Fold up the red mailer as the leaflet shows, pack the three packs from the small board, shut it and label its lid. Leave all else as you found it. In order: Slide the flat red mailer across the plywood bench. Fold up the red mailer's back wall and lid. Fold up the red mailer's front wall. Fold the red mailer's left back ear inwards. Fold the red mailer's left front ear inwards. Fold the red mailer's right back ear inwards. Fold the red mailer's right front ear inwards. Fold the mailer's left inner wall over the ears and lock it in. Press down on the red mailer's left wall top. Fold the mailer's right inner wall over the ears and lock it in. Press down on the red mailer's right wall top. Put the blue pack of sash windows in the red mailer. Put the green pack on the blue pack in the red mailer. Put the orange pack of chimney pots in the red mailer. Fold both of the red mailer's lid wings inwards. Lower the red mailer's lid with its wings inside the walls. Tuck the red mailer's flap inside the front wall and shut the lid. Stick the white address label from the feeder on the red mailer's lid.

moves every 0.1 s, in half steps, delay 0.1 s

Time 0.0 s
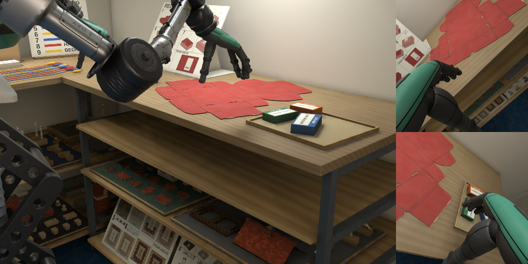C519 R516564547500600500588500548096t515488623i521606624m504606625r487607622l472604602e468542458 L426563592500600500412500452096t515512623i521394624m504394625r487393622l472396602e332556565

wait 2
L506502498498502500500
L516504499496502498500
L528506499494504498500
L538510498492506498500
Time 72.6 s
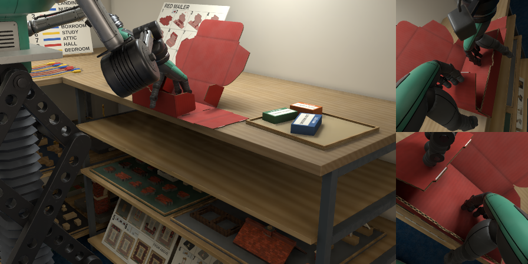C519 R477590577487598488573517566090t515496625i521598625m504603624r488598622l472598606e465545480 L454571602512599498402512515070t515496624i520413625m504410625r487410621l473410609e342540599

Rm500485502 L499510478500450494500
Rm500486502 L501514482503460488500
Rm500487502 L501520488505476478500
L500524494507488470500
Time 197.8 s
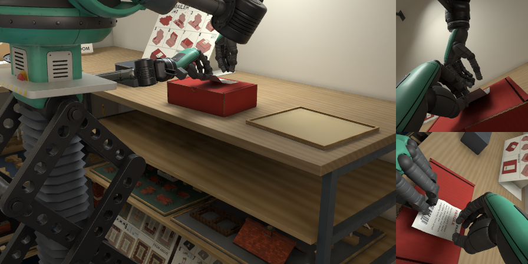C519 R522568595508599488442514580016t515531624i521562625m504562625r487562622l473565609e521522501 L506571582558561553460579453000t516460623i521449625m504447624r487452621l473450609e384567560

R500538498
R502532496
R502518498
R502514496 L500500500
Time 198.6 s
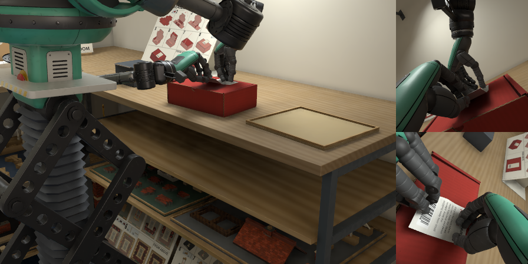C519 R522575595508599489442513581015t515531624i521561625m504561625r487562622l473565609e519525501 L506572582558561553460579453000t516460623i521449625m504447624r487452621l473450609e383567559

R502510496 Lt500501500i500499500m500499500r500499500l500499500
Ri500503501 Li500499500r500498500l500498500
Rm500502501 Lt500502500i500498500m500498500r500497500l500497500
Lt500503500i500497500m500497500r500497500l500497500
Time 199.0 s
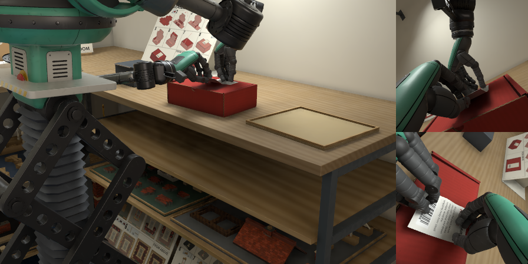C519 R522575595508599489443513581015t515531624i521561625m504561625r487562622l473565609e519525501 L506572581558561553460579453000t515461624i521447625m504446624r487450620l473449609e383567559

Lt500507500i500492500m500494500r500493500l500494500
Lt500510500i500490500m500492501r500488501l500489500
Ri500504502 Lt500510500r500491501l500492500
Lt500508500r500493501l500492500
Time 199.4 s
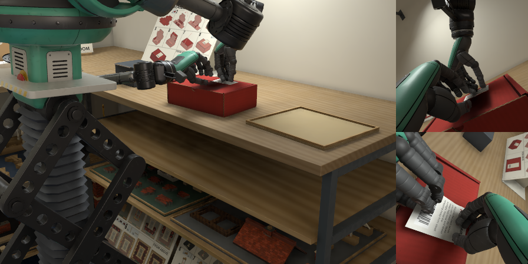C519 R522575595508599489442513581015t515531624i521561625m504562625r487562622l473565609e519525501 L506572582558561554460579453016t515469624i521439625m504439625r487440621l473440609e383567559

L498498496t499506500
Rm500502501 L487498485m500499500l499497500
Ri500505501 L475500475t499500501e478498499
L469504470t500495501
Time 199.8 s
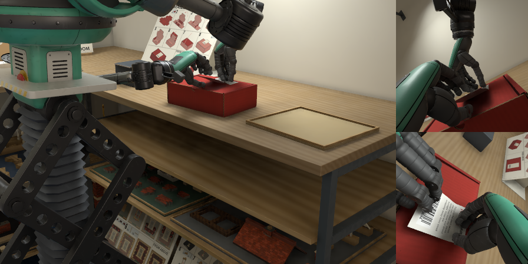C519 R522575595508599489442513581015t515531624i521561626m504562625r487562622l473565609e519525501 L504572580558561553460579453025t515476624i521437625m504437625r487436622l473434609e383567559

L468506468
Ri500505501 L464516460
Ri501506501 L462526458502500502500t500498500
L479542471504500504500
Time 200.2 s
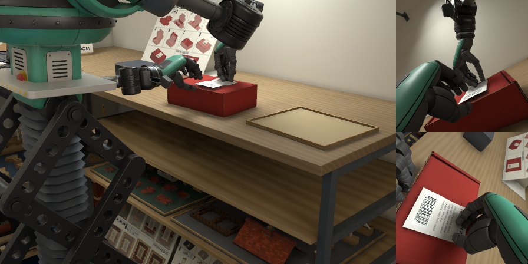C519 R522575595508599489442513581015t515531624i521561625m504562625r487562622l473565609e519525501 L496574572558561553460579453020t515471625i521437625m504436625r487436622l472434609e376566557

L505552488506500506500
L522548503
Ri500506501 L525538511504500504500
L517522511
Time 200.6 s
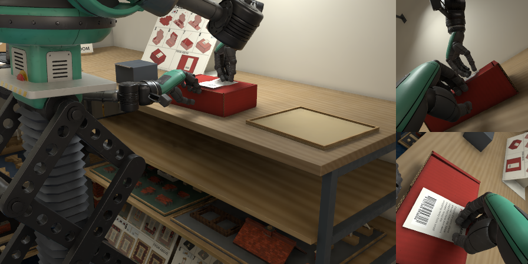C519 R522575595508599490442513581015t515531624i521562625m504562625r487562622l473565609e519525501 L497584570556561556458579456019t515470625i521437625m504436625r487436622l472434609e376566556

hold
hold
L504504504
R498510496
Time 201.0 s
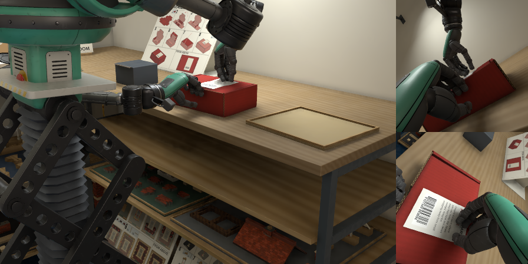C519 R522575595508599490443513581016t515531624i521562625m504562625r487562622l473565609e519525501 L498585570556561556457579457019t515470625i521437625m504436625r487436622l472434609e379567556

R487510485e509504482 Lm500500501
R475512473
R470512464
R468512462i501503501
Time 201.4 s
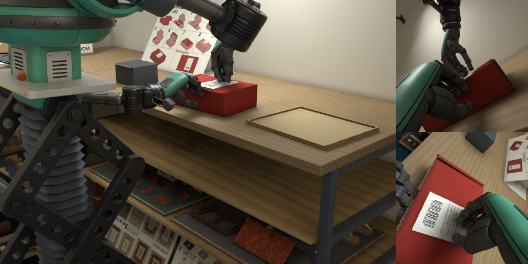C519 R519575592508599490443513581017t515531624i521563625m504563626r487562622l473565609e521526498 L498585570556561557458579457019t515470625i521437625m504436625r487436622l472434609e379567556

R468512462m500500499
R468510464
R468510464 Lm499500500
R468508464i500502501m500499500
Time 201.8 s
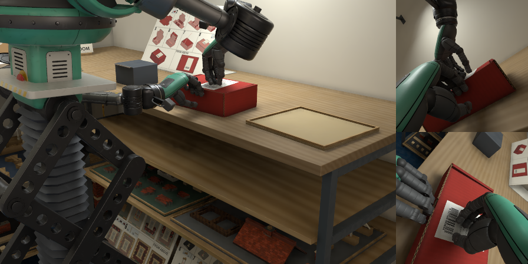C519 R512575585509599490443513581017t515531624i521563625m504563625r487562622l473565609e523529490 L498585570556561557458580457019t515470625i521437625m504436626r487436622l472434609e379567556

R470508464
R472508469
R481506479
Ri501502501 Lm501500500
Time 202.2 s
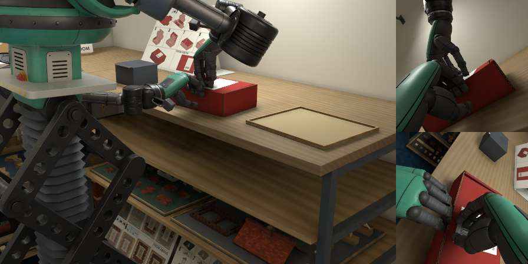C519 R506575578508599490443513581016t515531624i521563626m504562625r487562622l473565609e524531483 L499585570556561556457579457019t515470625i521437625m503436625r487436622l472434609e379567556

hold
Ri501501501
R502498498r500501500 L498500500r500499500l500499500
R510466496 L481482485
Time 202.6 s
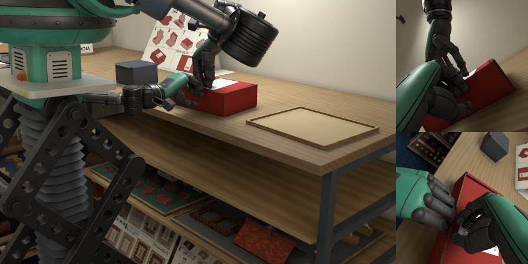C519 R506575578508599489443514581016t515531624i521563626m504562625r487562622l473565609e525531482 L498585570556561557457579457019t515470625i521437625m504436625r487436622l472434609e379567556

R522428493500502500500t500498500i500504500m500503500r500503500l500502500 L459460472t500502500i500498500m500498500r500498500l500498500
R545416480502510502500t500495500i499504499m500506500r500505500l500505500e525462477 L441442487t500505500i500495500m500495500r500495500l500495500
R568428463504516502500t500498500i499500499m500502500r500501500l500502500 L433434517t500502500i500498500m500498500r500499500l500499500
R586440452506522504500t500494500i500504499m500505500r500505500l500505500 L430432539t500506500i500494500m500494500r500495500l500495500
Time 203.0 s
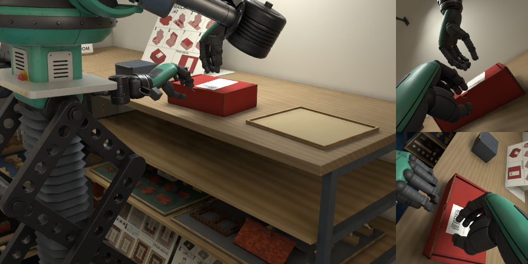C519 R513562575507599490446513583023t515528624i521567626m504566625r487566622l473568609e528526481 L489576568556562556457579456025t515473625i521433625m504433625r487432622l472430609e371565555

R595446447508524504500t500498500i500501500m500502500r500502500l500502500 L429432551t500501500i500498500m500499500r500499500l500499500e430460549
R599448445506524504500t500492500i500507500m500507500r500507500l500507500 L429432555t500507500i500493500m500494500r500493500l500493500
R591452450506522504500t500489500i500511500m500511500r500511500l500511500 L433434551t500511500i500490500m500490500r500489500l501491500
R556470469504514502500t500489500i500511500m500511500r500511500l500511500 L456458532i500490500m500490500
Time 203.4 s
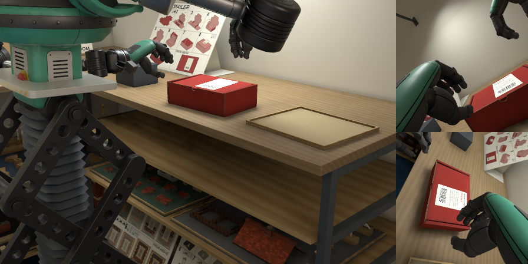C519 R532550564503600494461506592033t515523624i521571626m504571625r487572622l473574609e532521467 L474562578556562556457579456035t515478625i521428625m504428625r487427622l472425609e356557565

Ll500494500
R502500498
L502500500
hold
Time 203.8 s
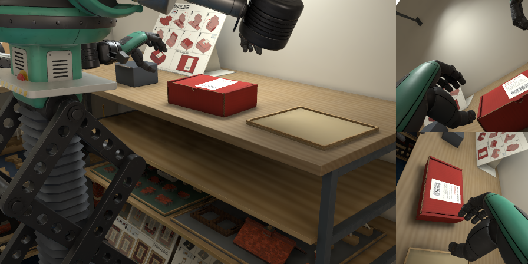C519 R537548561502600495465505593051t515514624i521580626m504580625r487581622l473583609e532519462 L470558581555562556457579456052t515486625i521420625m504420625r487419622l473418609e350553569

hold
hold
hold
hold
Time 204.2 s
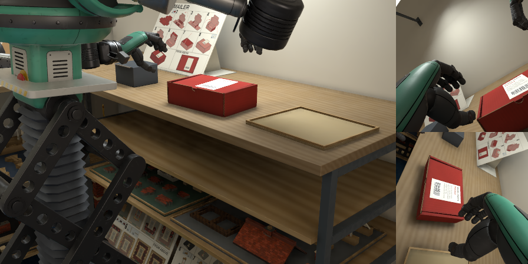C519 R537548561502600495465505593051t515514624i521580626m504580625r487581622l473583609e532519462 L470558581555562556457579456052t515486625i521420625m504420625r487419622l473418609e351553568

hold
hold
hold
hold
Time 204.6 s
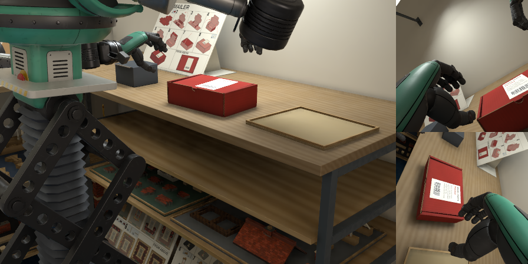C519 R537548561502600495465505593051t515514624i521580626m504580625r487581622l473583609e532519463 L470558581555562556457579456052t515486625i521420625m504420625r487419622l473418609e351553568

done
